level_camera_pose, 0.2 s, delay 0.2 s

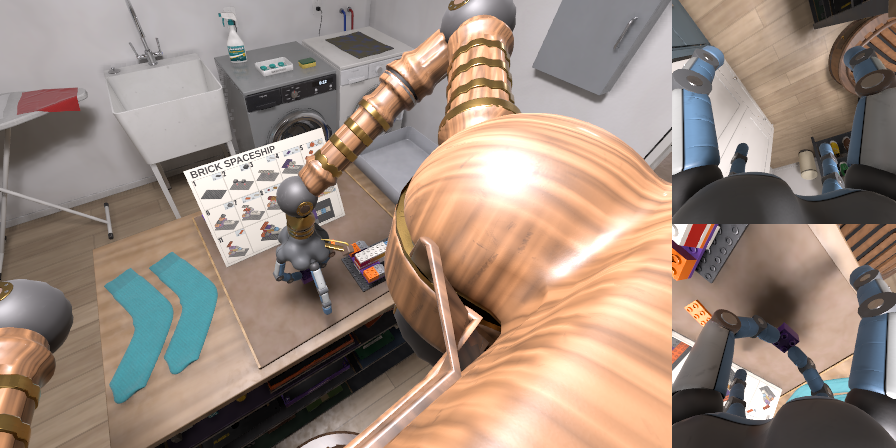R -77 711 451, 0 100 0, -87 0 -50, 24, tips 0 -22 164, 116 0 177, 0 22 163, -115 0 177. L -704 598 -108, 0 100 0, 65 0 76, 195, tips 0 110 179, 110 0 179, 0 -110 179, -110 0 179. Base. Head -50 48. Camera 1665, 0 75 66, 100 0 0
R481678363500600500413500450024t500500500i500500500m500500500r500500500 L324649223500600500565500576195t500500500i500500500m500500500r500500500 B500500500 E500500

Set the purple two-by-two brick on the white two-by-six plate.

R502671372500600500413500451010t500508494m500487491r499500500
